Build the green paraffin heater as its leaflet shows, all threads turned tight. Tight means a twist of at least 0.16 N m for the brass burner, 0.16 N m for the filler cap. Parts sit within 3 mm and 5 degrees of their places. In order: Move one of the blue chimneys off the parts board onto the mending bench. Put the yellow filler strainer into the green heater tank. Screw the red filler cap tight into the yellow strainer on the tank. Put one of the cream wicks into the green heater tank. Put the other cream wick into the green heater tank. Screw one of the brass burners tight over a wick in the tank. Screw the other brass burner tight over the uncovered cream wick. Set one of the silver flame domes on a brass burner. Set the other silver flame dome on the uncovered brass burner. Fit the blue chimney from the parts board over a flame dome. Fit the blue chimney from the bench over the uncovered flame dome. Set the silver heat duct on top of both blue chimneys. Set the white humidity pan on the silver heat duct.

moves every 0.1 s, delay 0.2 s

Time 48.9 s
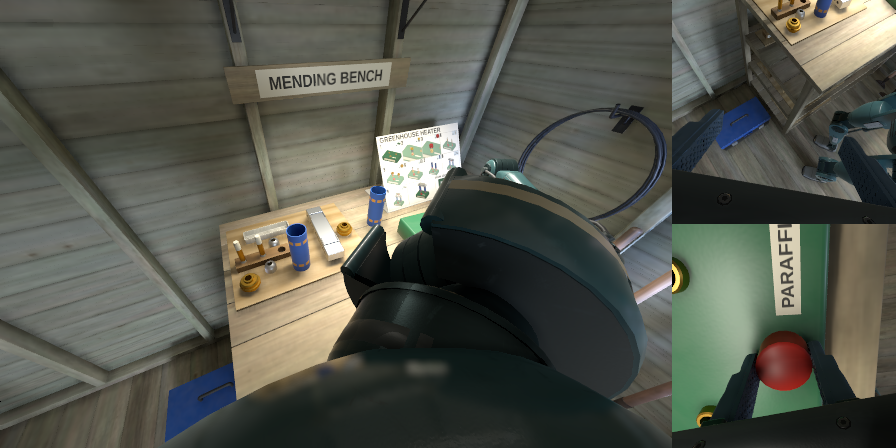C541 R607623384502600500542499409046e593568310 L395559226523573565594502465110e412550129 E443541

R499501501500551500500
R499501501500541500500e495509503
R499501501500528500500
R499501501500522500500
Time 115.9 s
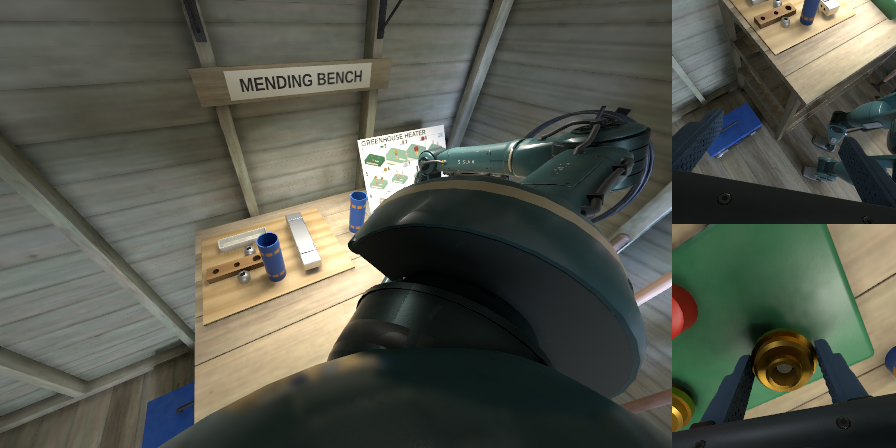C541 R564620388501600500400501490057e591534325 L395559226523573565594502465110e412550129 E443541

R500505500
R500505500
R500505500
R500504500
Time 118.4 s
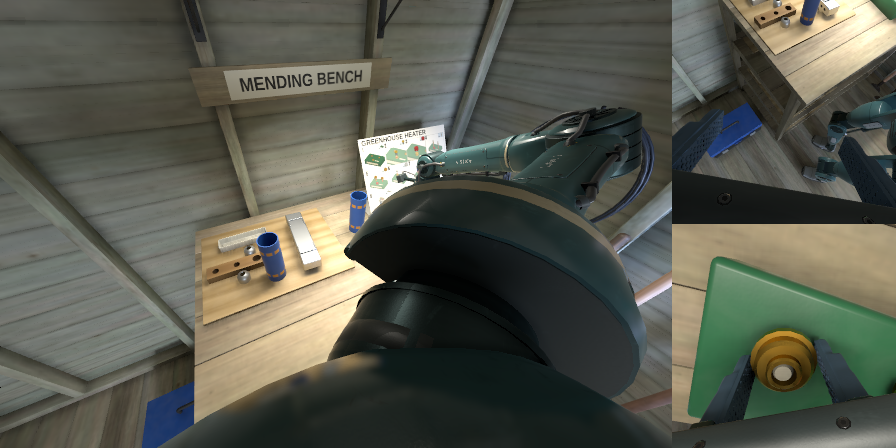C541 R564623388501600500568499573057e589531327 L395559226523573565594502465110e412550129 E443541

R500499500500555500500
R500499500500554500500
R500499501501555500500e499497501
R500499501501555500500
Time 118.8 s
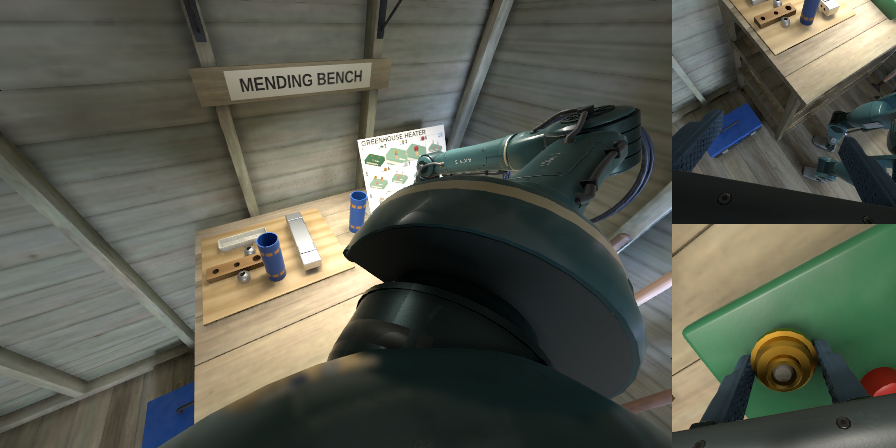C541 R564623388501600500599499513057e588530328 L395559226523573565594502465110e412550129 E443541

R500499501500555500500
R500499501500554500500e499499501
R500499501501554500500
R500499501501555500500
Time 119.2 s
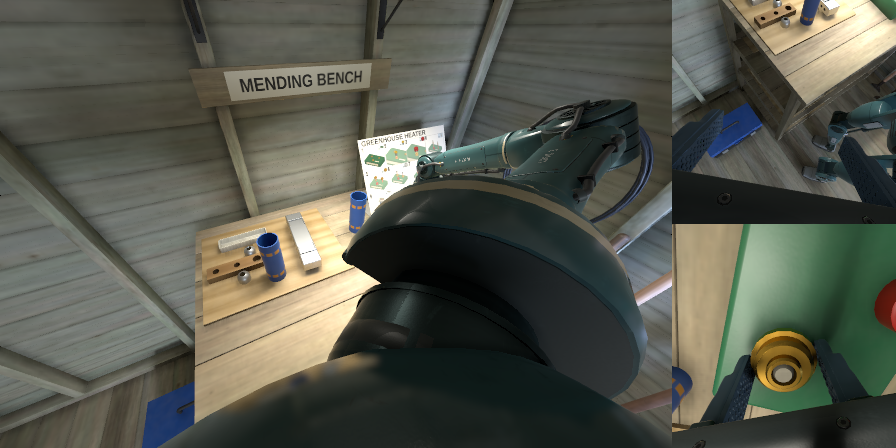C541 R564623388501600499572499430057e587528329 L395559226523573565594502465110e412550129 E443541

R500499501500554500500
R500499501501554500500e499498501
R500499501501554500500
R500499501501555500500
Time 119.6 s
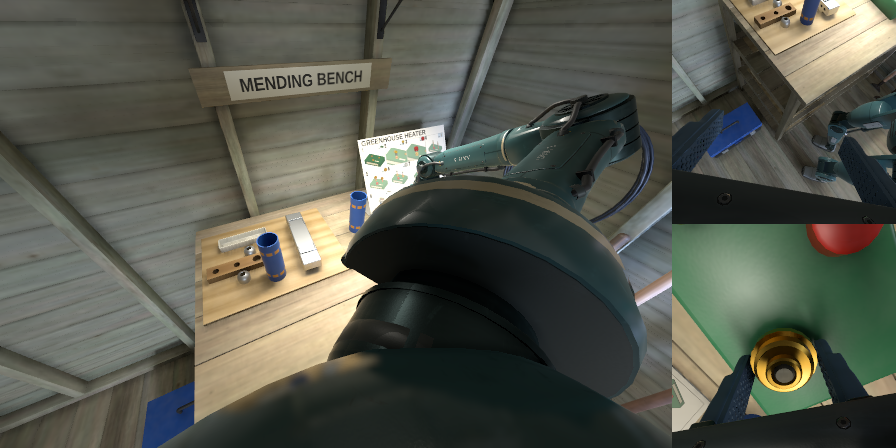C541 R564623388501600499510499400057e586527330 L395559226523573565594502465110e412550129 E443541

R500500501501552500510e498496501
R500499501501532500509
R500499500500512500500
R501500499500502500500
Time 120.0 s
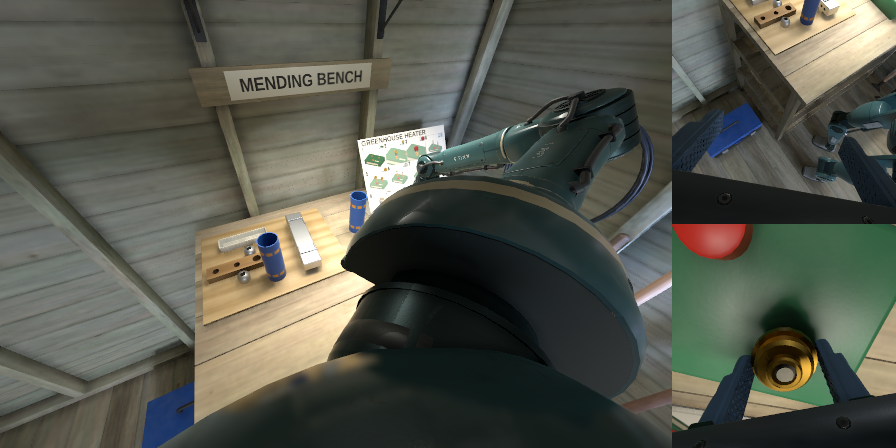C541 R564623388501600500432500427063e586526330 L395559226523573565594502465110e412550129 E443541

hold
hold
hold
R500500500500478500500
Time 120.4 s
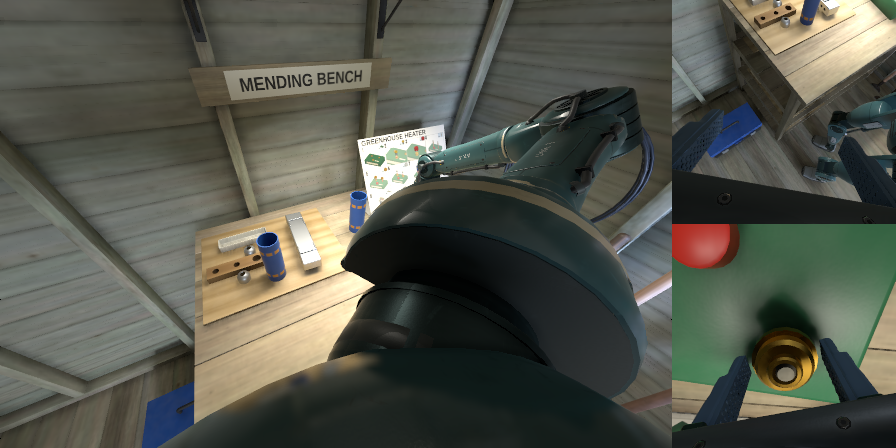C541 R564623388501600500428501430066e586525330 L395559226523573565594502465110e412550129 E443541

R500500500500456499500
R500500500500447499500e503505498
R499501500500446500500
R500501500500446500500
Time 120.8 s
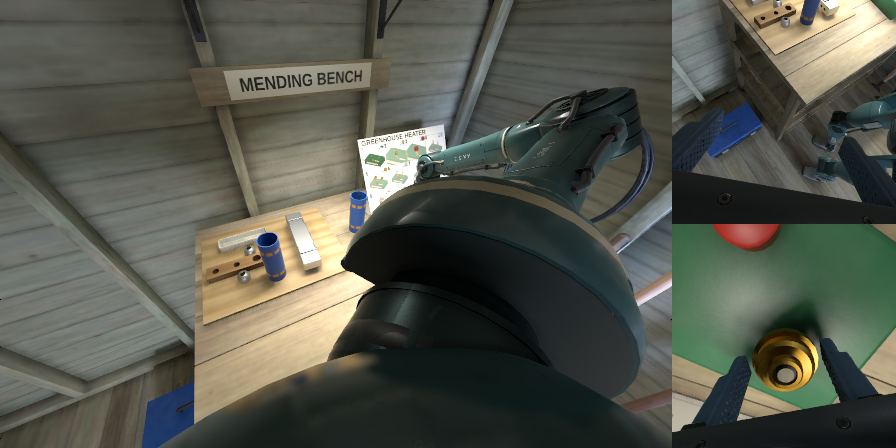C541 R564623388501600500454501411066e586525330 L395559226523573565594502465110e412550129 E443541

R500500500500447500500
R500500500499446500500e502506499
R500500500500446500500
R500500500500446500500
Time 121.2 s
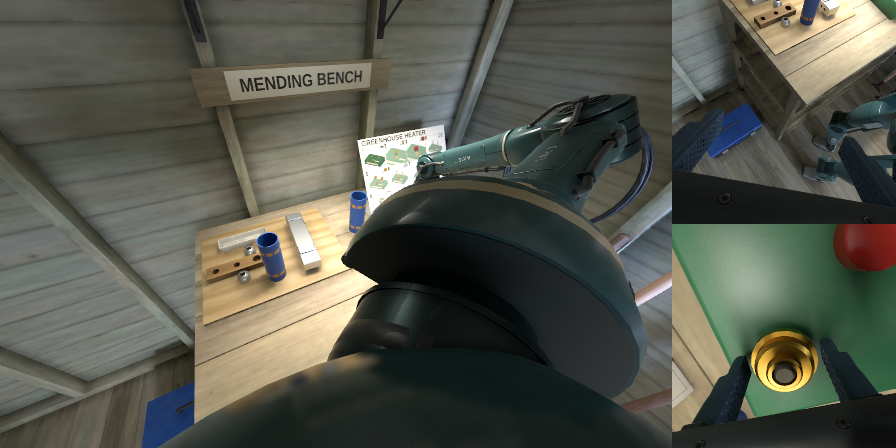C541 R564623388501600500539500408066e587527329 L395559226523573565594502465110e412550129 E443541

R500500500500446499500
R500500500500447500500e502503498
R500500500500446500500
R501500500500446500500e503505497
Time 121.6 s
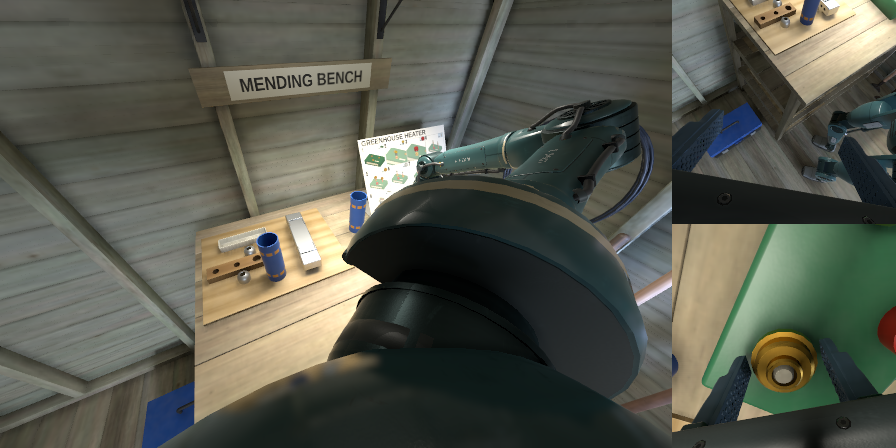C541 R564623388501600500593499463066e587528329 L395559226523573565594502465110e412550129 E443541

R500500499500445500500
R500500500500446500500
R500500500500446500500
R500500500500446500500e502504498
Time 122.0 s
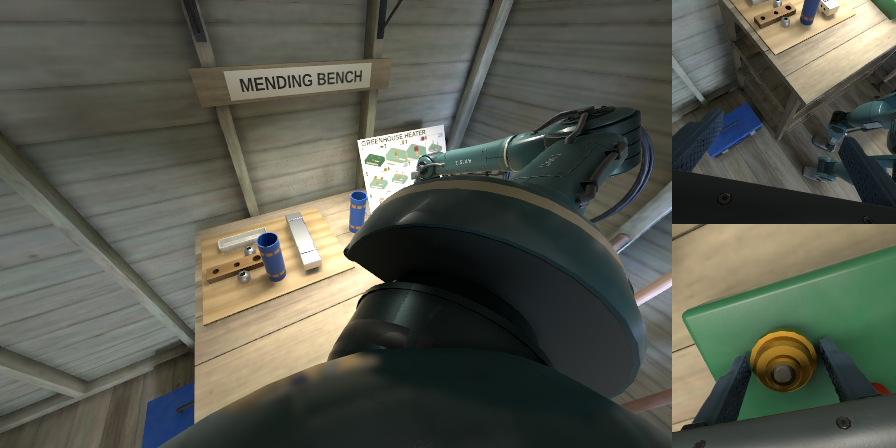C541 R564623388501600500592499540066e588530328 L395559226523573565594502465110e412550129 E443541

R500500500500446500500
R500500500500446500500
R500500500500450500500e501502499
R499500500500468500500
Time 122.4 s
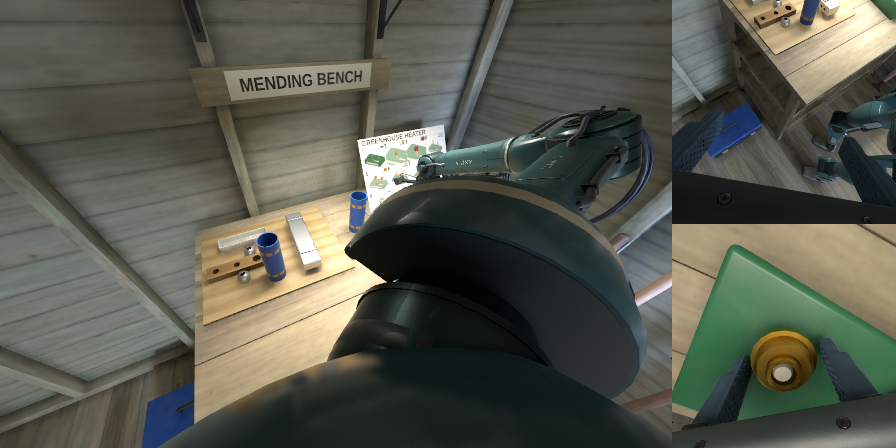C541 R564623388501600500536500593066e589531327 L395559226523573565594502465110e412550129 E443541

R500500500500488500500
hold
R500500500500500500481
hold
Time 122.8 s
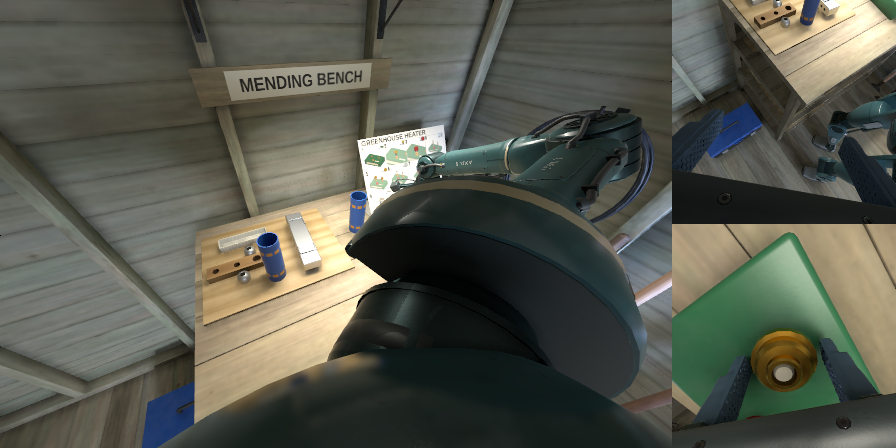C541 R564623388501600500498500600066e589532327 L395559226523573565594502465110e412550129 E443541

hold
hold
R500500500500504500500
R500500500500522500500
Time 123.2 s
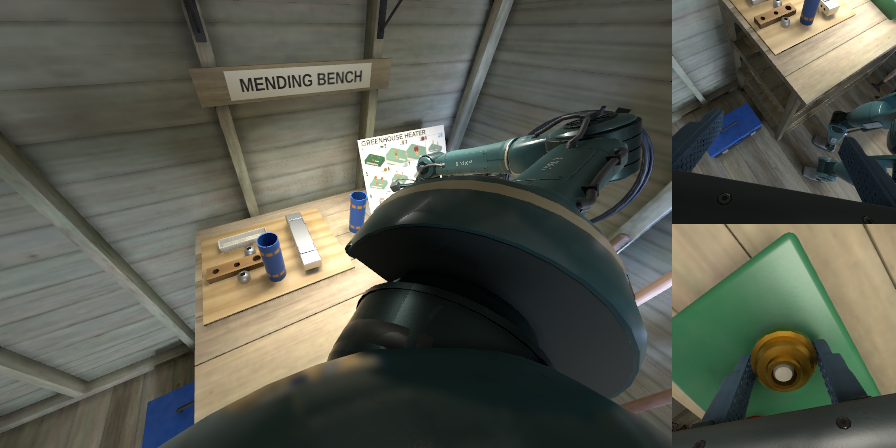C541 R564623388501600500498500600056e589532327 L395559226523573565594502465110e412550129 E443541

R500500500500542500500e499501502
R500500500500552500500
R500500500500554500500
R500500500500554500500e499498501
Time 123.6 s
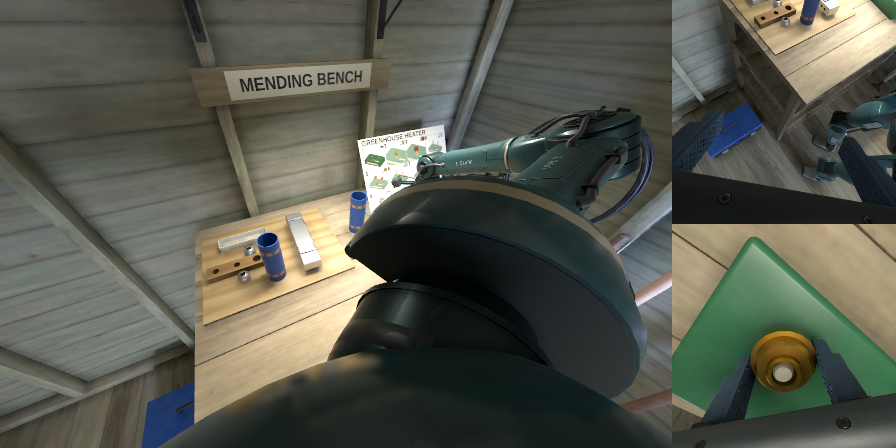C541 R564623388501600500528500596056e589531327 L395559226523573565594502465110e412550129 E443541

R500500500500554500500
R500500500500555500500
R500500500500554500500e499498501
R500500500500553500500
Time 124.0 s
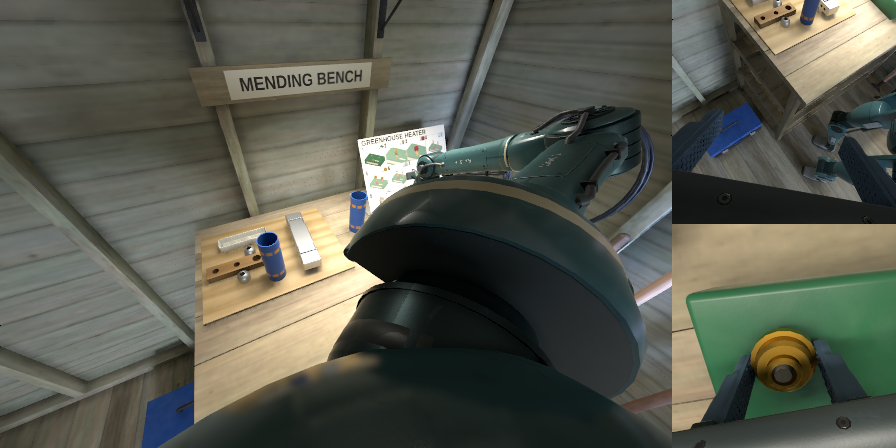C541 R564623388501600500588499547056e588530328 L395559226523573565594502465110e412550129 E443541

R500500500500554500500
R500500500500554500500e499498501
R500500501500555500500
R500500501501554500500
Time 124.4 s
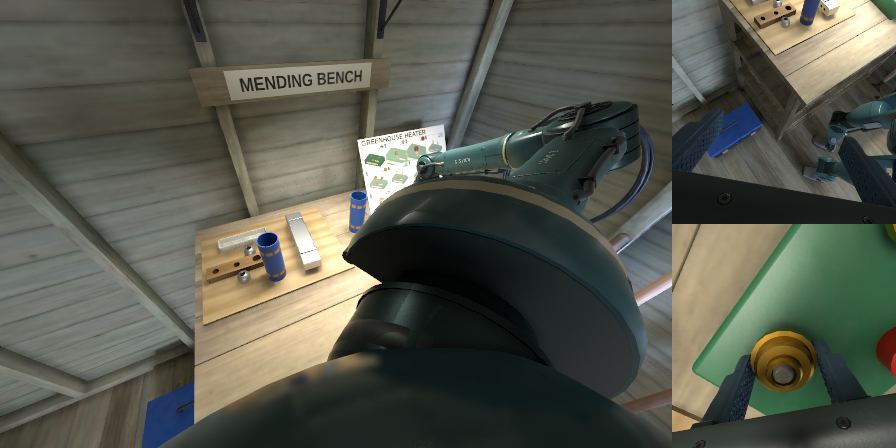C541 R564623388501600500596499471056e588529329 L395559226523573565594502465110e412550129 E443541

R500500500501554500500e499498501
R500500500500553500500
R500500500500554500500
R500500500501555500500
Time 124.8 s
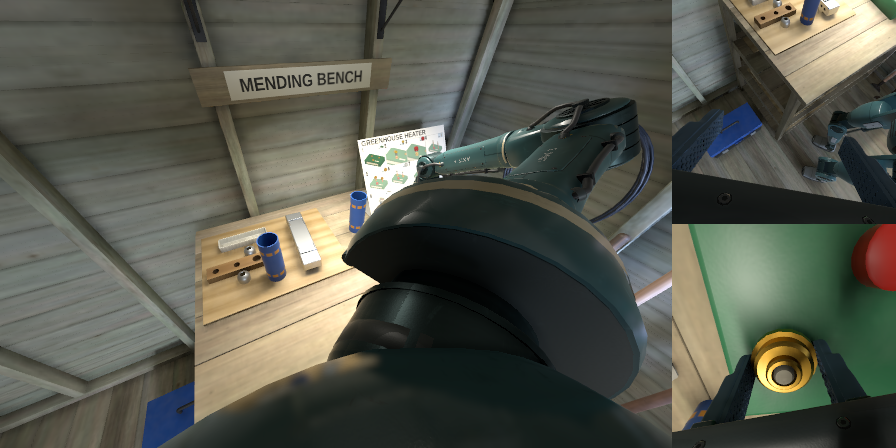C541 R564623388502600500538499407056e587528329 L395559226523573565594502465110e412550129 E443541

R500500501501554500500e499498501
R500500501501553500500
R500500501501550500510
R500499501501532500500
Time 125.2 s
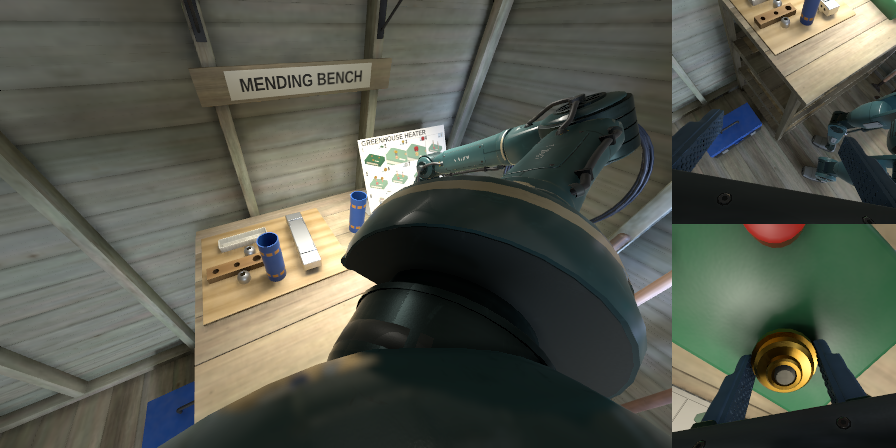C541 R564623388501600499469500405056e586527330 L395559226523573565594502465110e412550129 E443541

hold
R500500500500502500500
R500500500500500500500
hold
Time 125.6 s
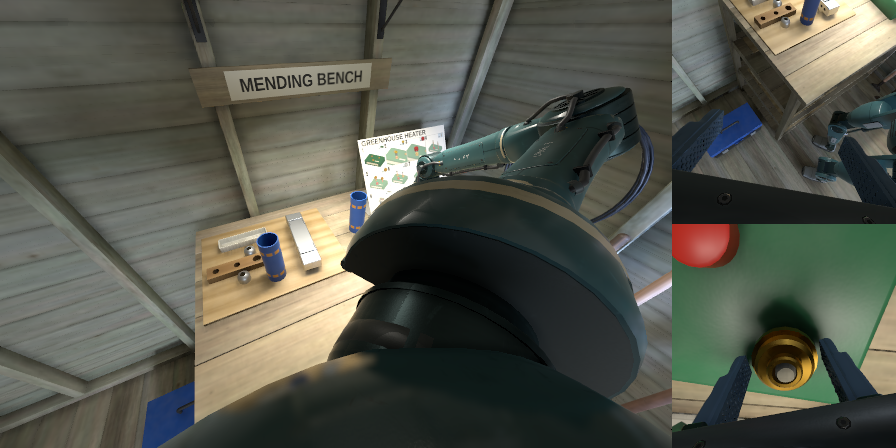C541 R564623388501600500429501430066e585525330 L395559226523573565594502465110e412550129 E443541

hold
R500500500500478500500e503504497
R500500500500456500500
R500501499500446500500
R501501499500446500500
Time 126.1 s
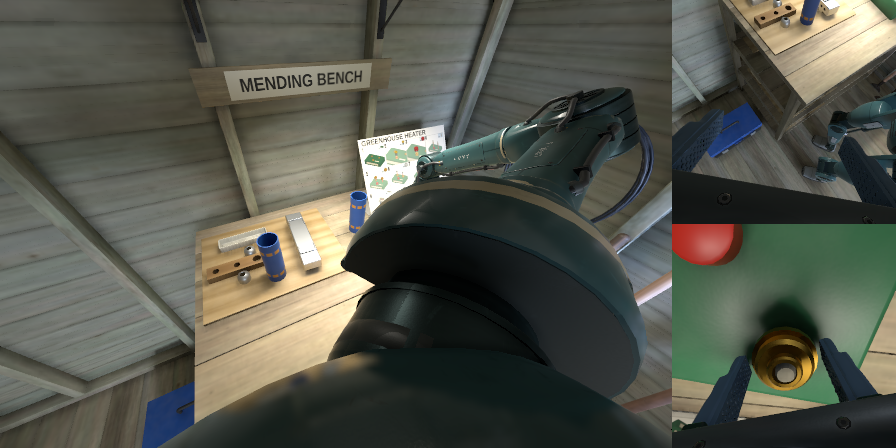C541 R564623388501600500437501422066e586526330 L395559226523573565594502465110e412550129 E443541

R500500500500446500500e502504499
R500499500500446500500
R500500500500446499500
R500501500500447499500e502504498
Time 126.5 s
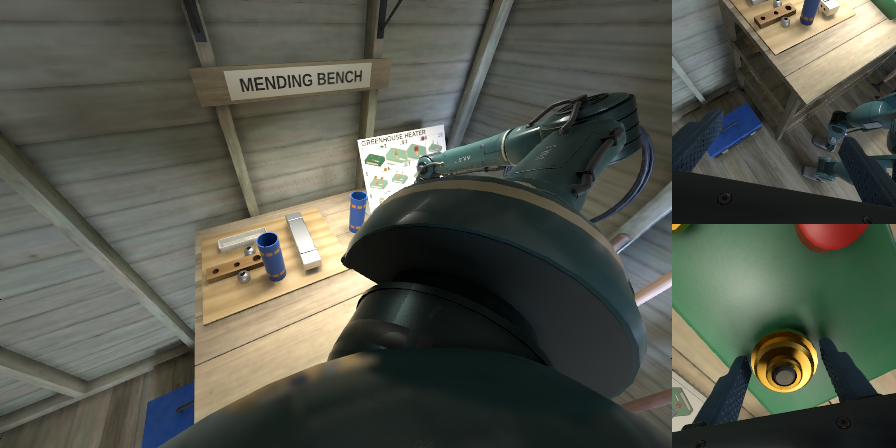C541 R564623388501600500501500400066e587527329 L395559226523573565594502465110e412550129 E443541

R500500500500446500500
R500500500500446500500
R500500500500446500500e502503498
R500500500500446500500
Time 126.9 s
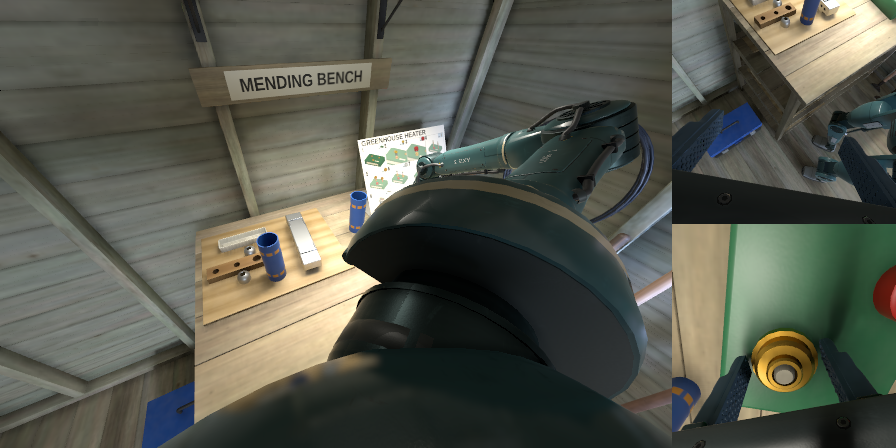C541 R564623388501600500578499437066e587529329 L395559226523573565594502465110e412550129 E443541

R501500500500446500500
R500500500500446500500e502504498
R500500500500445500500
R500500500500446500500
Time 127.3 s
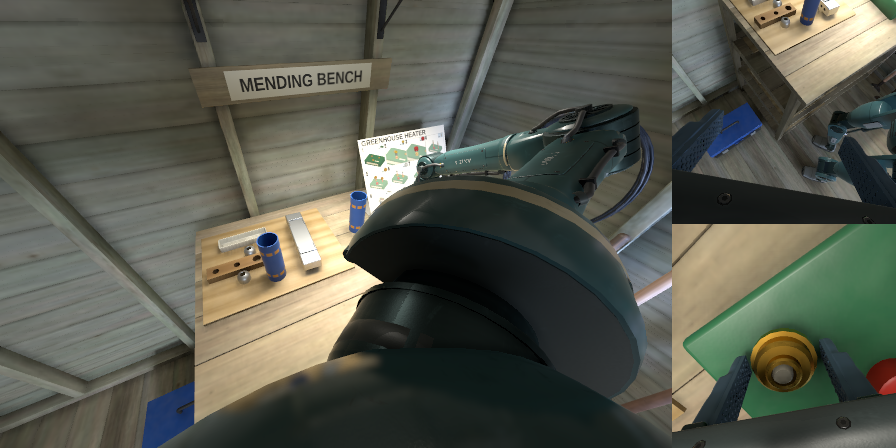C541 R564623388501600500599499511066e588530328 L395559226523573565594502465110e412550129 E443541

R500500500500446499500e501502499
R500500500500446500500
R500500500500446500500
R500500500500450500500e501505500
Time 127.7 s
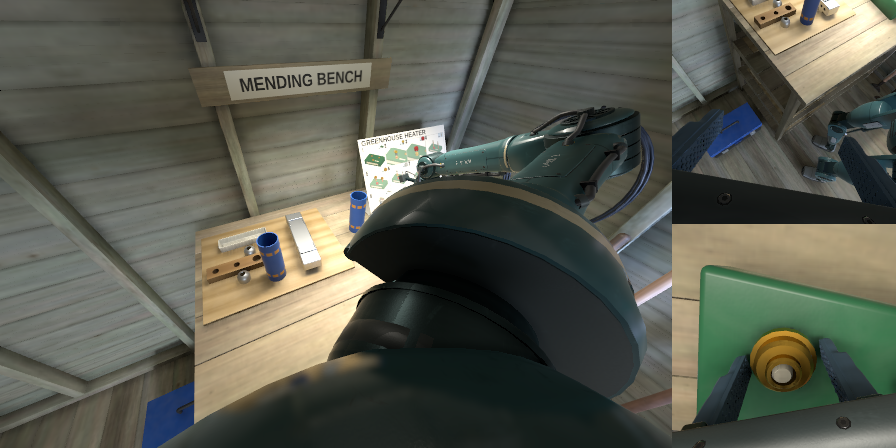C541 R564623388501600500561499579066e589531328 L395559226523573565594502465110e412550129 E443541

R500500500500468500500
R500500500500488500500
hold
hold
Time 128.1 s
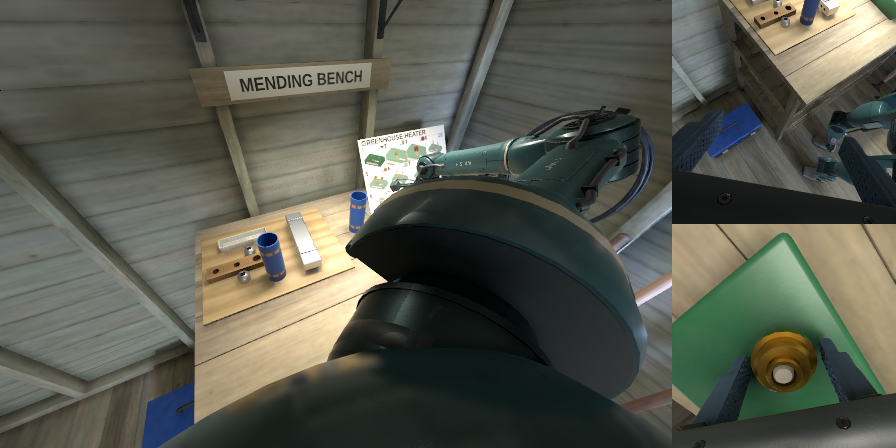C541 R564623388501600500500500600066e589532327 L395559226523573565594502465110e412550129 E443541

R500500500500500500481
hold
hold
hold
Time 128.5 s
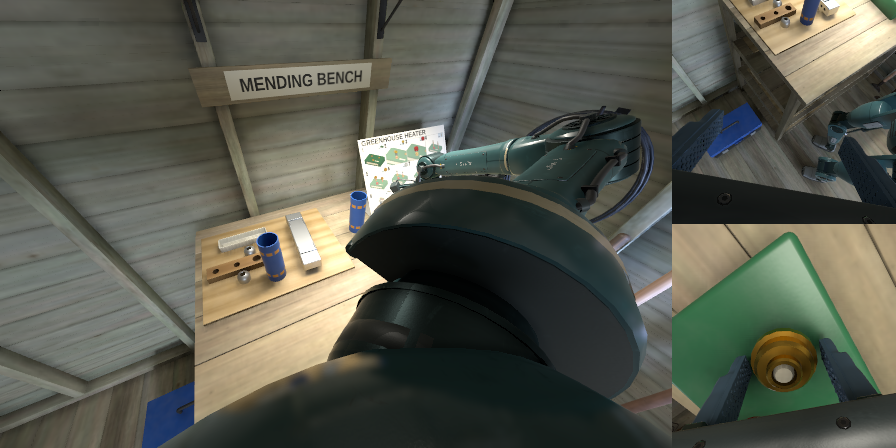C541 R564623388501600500498500600062e589532327 L395559226523573565594502465110e412550129 E443541

R500500500500504500500
R500500500500523500500
R500500500500544500500
R500500500500555500500e499498501
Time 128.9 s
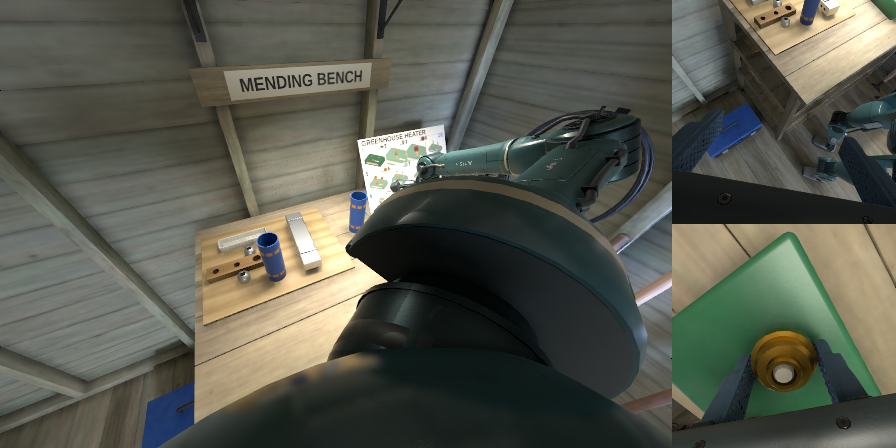C541 R564623388501600500500500600057e589532327 L395559226523573565594502465110e412550129 E443541

R500500500500556500500
R500500500500557500500
R500500500500557500500e499498501
R500500500500557500500
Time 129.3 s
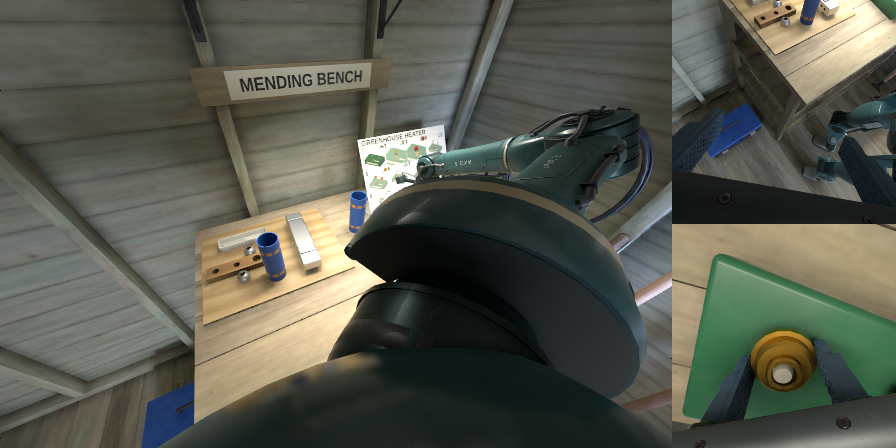C541 R564623388501600500566499576057e588531328 L395559226523573565594502465110e412550129 E443541

R500500500500557500500
R500500500500557500500e499498501
R500500501500556500500
R500500501501556500500
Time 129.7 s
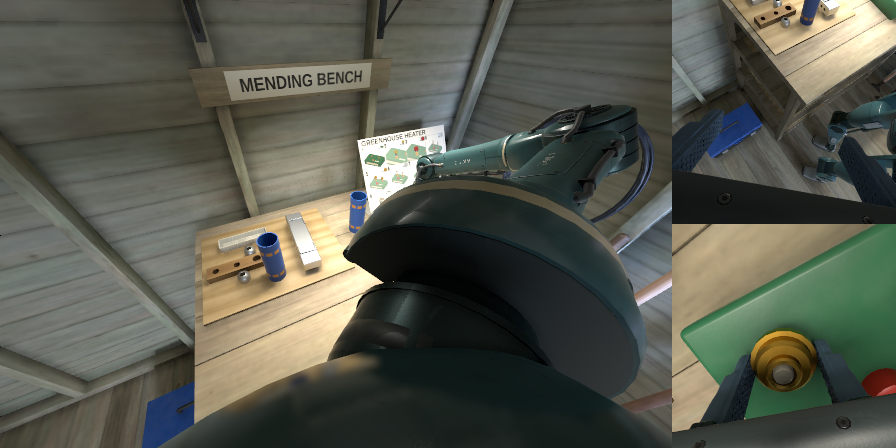C541 R564624388501600500600499502057e588529329 L395559226523573565594502465110e412550129 E443541

R500500501501556500500e500498499
R500500501501557500500
R500500501500555501500
R500500501500542501500
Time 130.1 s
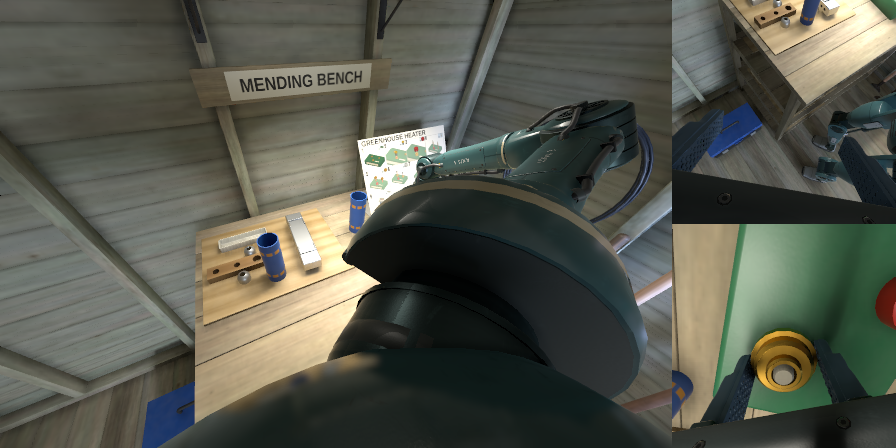C541 R564624388502600500577499436057e587529329 L395559226523573565594502465110e412550129 E443541

R500500501501529500500
R500500501501522500500
R500500500500520500500e501501499
R500500500500515500500
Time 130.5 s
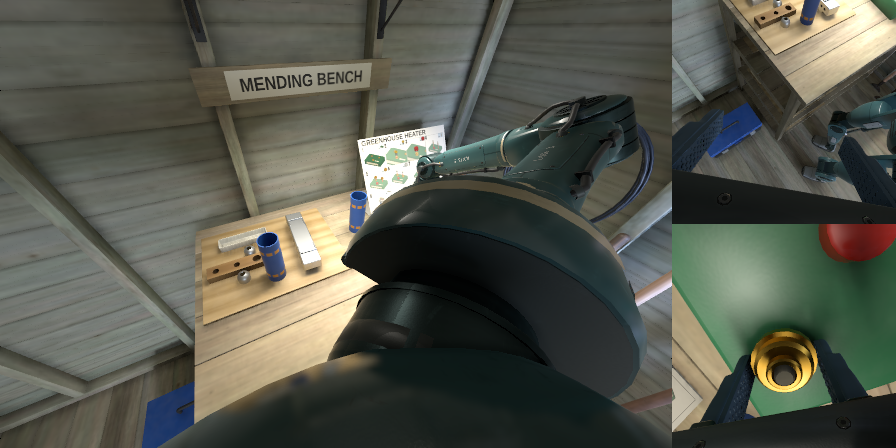C541 R564624388501600500514499401057e586527330 L395559226523573565594502465110e412550129 E443541

R500500501500510500500
R500500500500500500500
hold
hold
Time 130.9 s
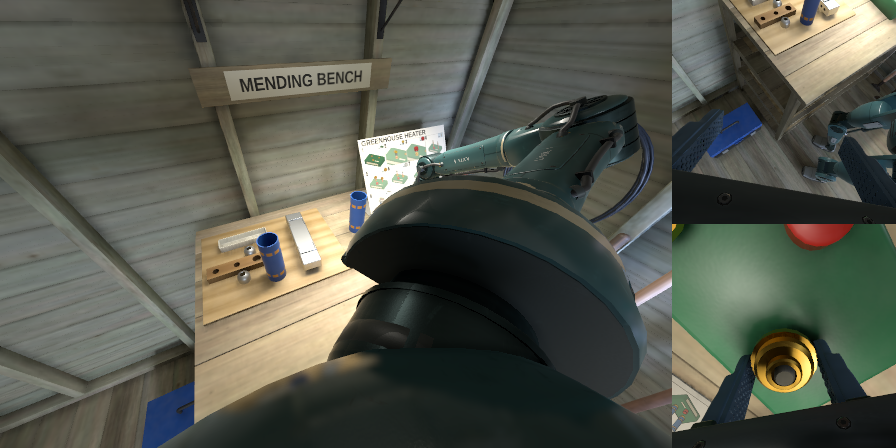C541 R564624388501600500492500400056e586527330 L395559226523573565594502465110e412550129 E443541

hold
hold
R500500500500498500514
hold
hold
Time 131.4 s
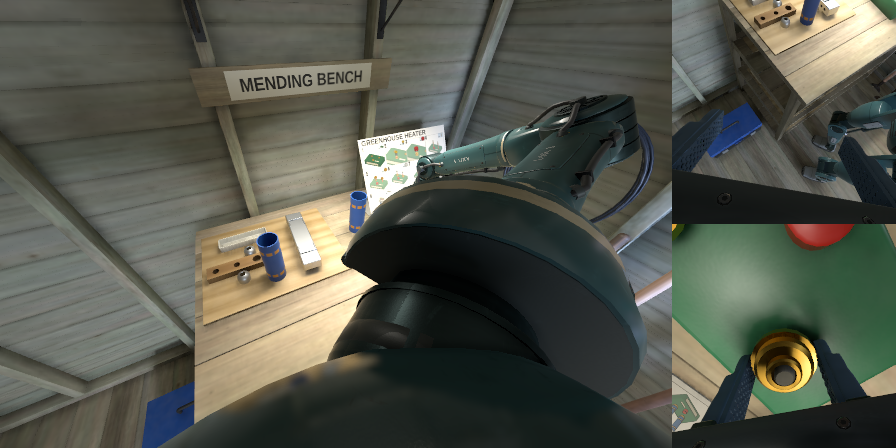C541 R564624388501600500494500400056e586527330 L395559226523573565594502465110e412550129 E443541

R500500500500500500500
hold
hold
R500488500
R499475499
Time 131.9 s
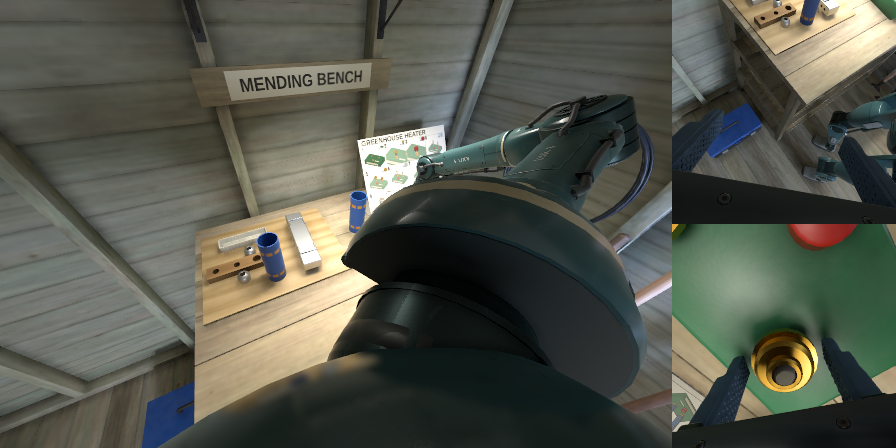C541 R564624388501600500495500400070e586527330 L395559226523573565594502465110e412550129 E443541

R492469497500497499500
R482472494500492498500
R469476491500487497500e501498498
R460481487500484497497
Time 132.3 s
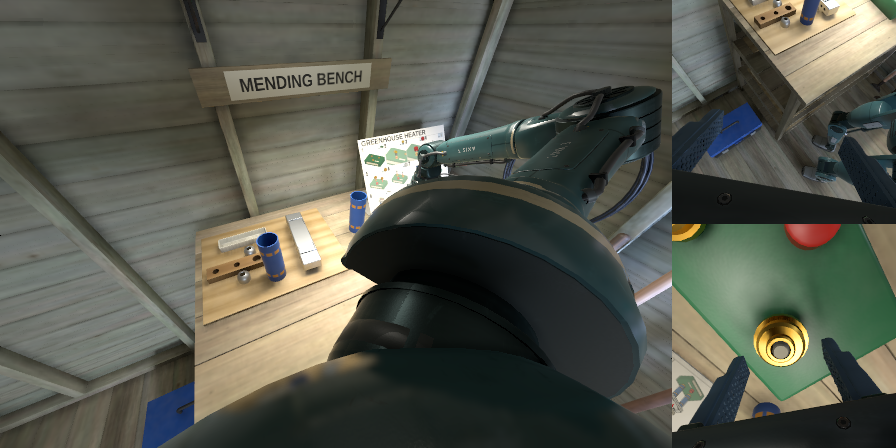C541 R561614387502600500499500400070e588524327 L395559226523573565594502465110e412550129 E443541

R455485486500482497500
R455488486500482496500
R455490486501482496500
R454492486501481497500
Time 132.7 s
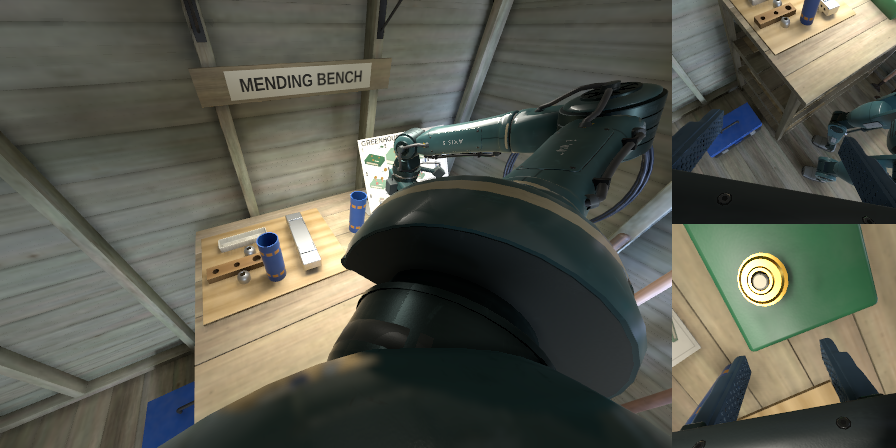C541 R547607383506600501519500402067e587523327 L395559226523573565594502465110e412550129 E443541

R454493487501481497500
R454494487501481497497
R454494487502482497500
R454495486502482497500
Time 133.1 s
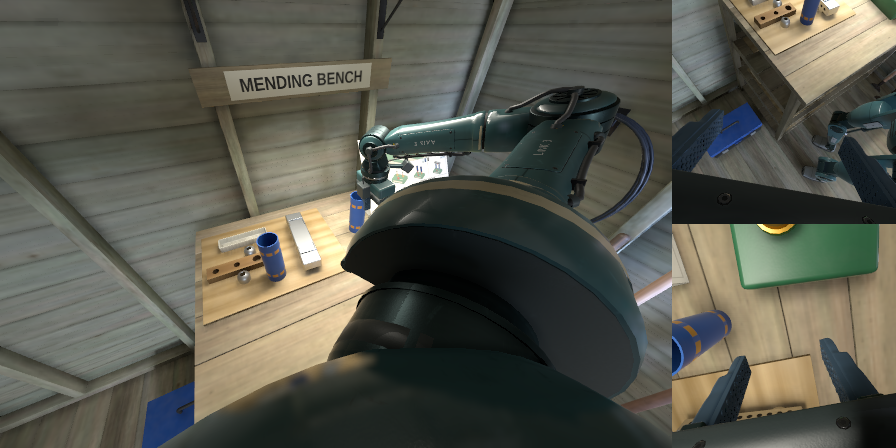C541 R527603377511599505545500411067e582526334 L395559226523573565594502465110e412550129 E443541

R454495486502482497500
R454496487502481497500
R454496488503481498500
R453497487503481498497
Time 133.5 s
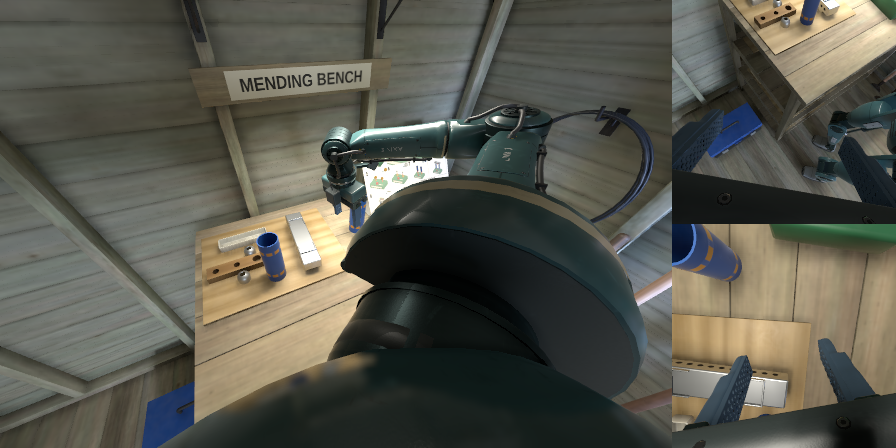C541 R505600370513598512570499428064e572534344 L395559226523573565594502465110e412550129 E443541

R453497487503482498500
R454498487503482498500e457519516
R454499487503482498500e457516513
R453498487504481499500
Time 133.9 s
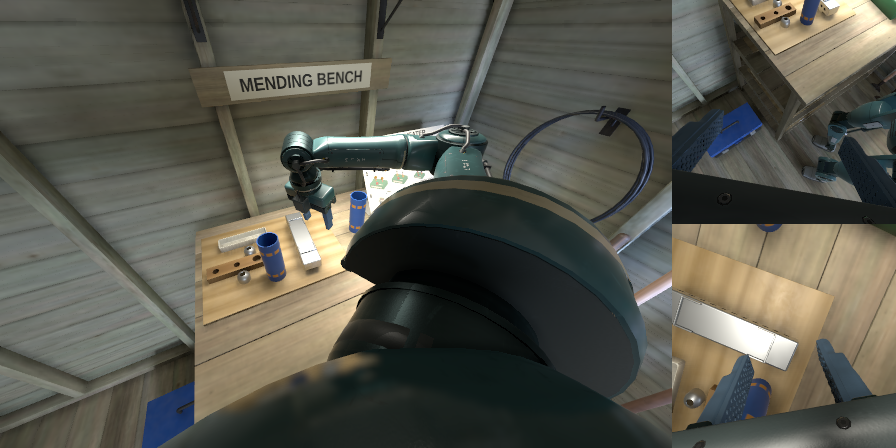C541 R486599364512597519587499450061e557544352 L395559226523573565594502465110e412550129 E443541

R453499486504481499500
R453500487503482499497
R453501487503482500500
R453501487504482500500
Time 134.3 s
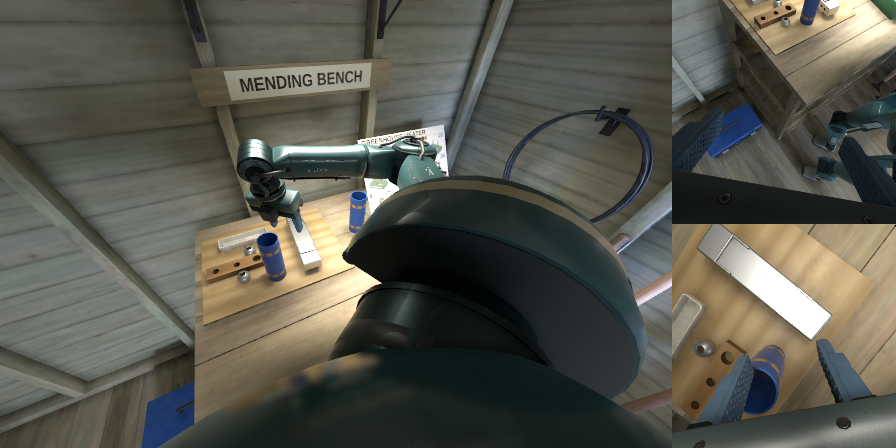C541 R466599358507596527597499476061e538551357 L395559226523573565594502465110e412550129 E443541

R453503486504482500500
R452504486504481500500
R457507488504483501500
R463510489503485501497
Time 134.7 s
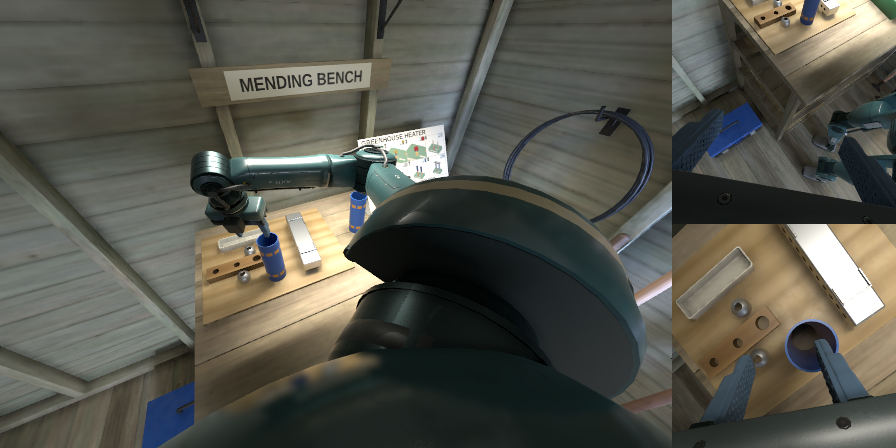C541 R445600352499594533600500503058e519555356 L395559226523573565594502465110e412550129 E443541

R476519493502491501497
R488529497501496501497
R497541499500498500500
R500547500
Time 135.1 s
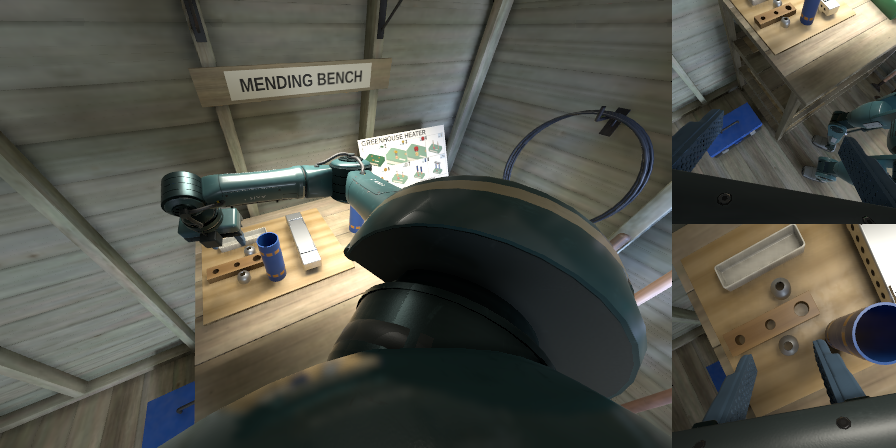C541 R432606348493593536598500521055e507558353 L395559226523573565594502465110e412550129 E443541

R500541500
R500531500
R500516500
hold
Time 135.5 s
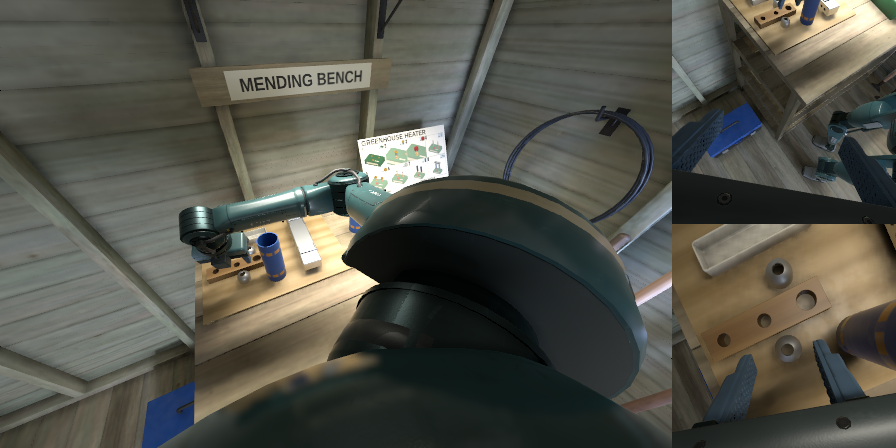C541 R432623348492593536598500522055e507565351 L395559226523573565594502465110e412550129 E443541

hold
R501509500
R501519501e500504498
R500526501e499506497
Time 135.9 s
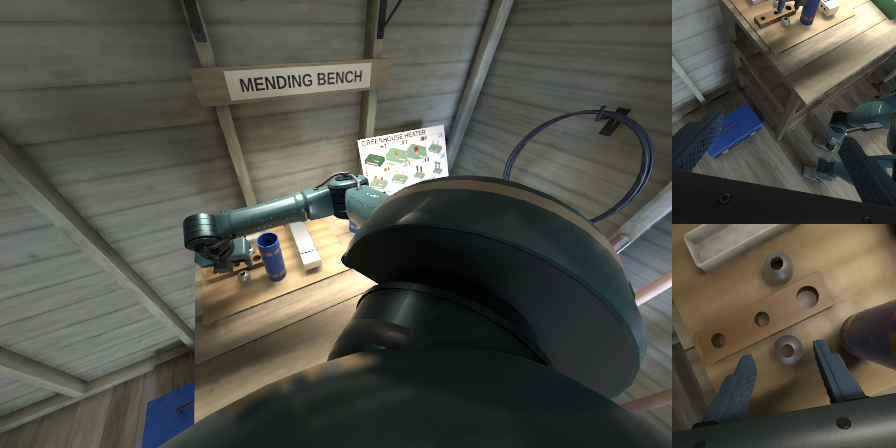C541 R432626348492593536598500522055e508567351 L395559226523573565594502465110e412550129 E443541

R499527500
R500525499
R500519500
R500510501
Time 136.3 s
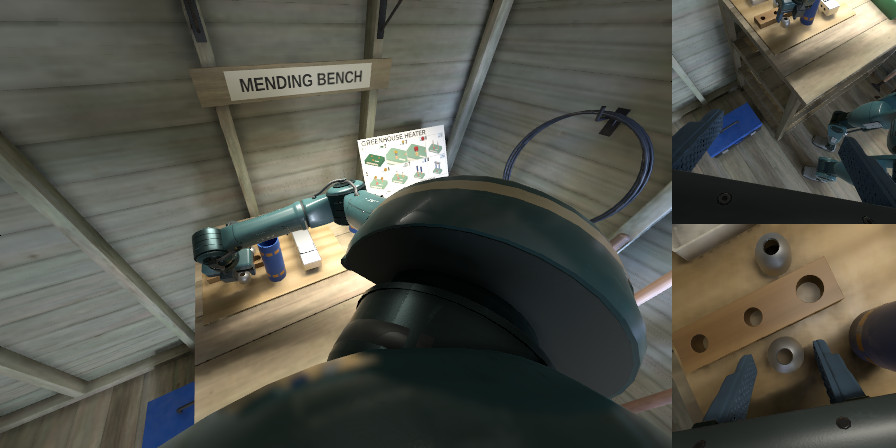C541 R432636348492593536598500522055e507570349 L395559226523573565594502465110e412550129 E443541

hold
hold
R500499499500501500474
hold
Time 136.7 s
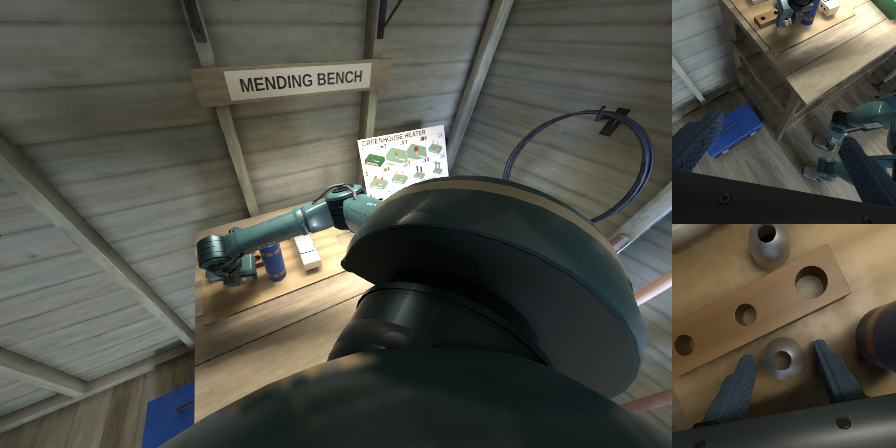C541 R432641348492593536598500522055e507572348 L395559226523573565594502465110e412550129 E443541

hold
hold
hold
hold
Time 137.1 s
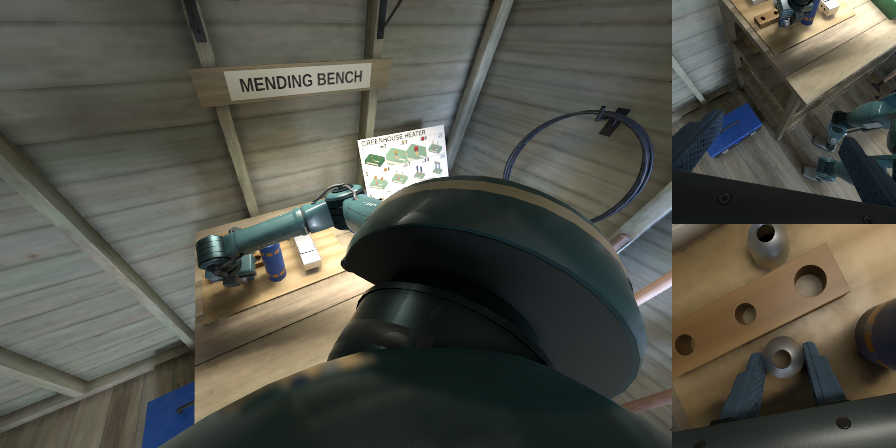C541 R432641348493593536598500521036e507572348 L395559226523573565594502465110e412550129 E443541

hold
R500500500500500500490
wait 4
R500487500
R500472500
R500458501
R500450501
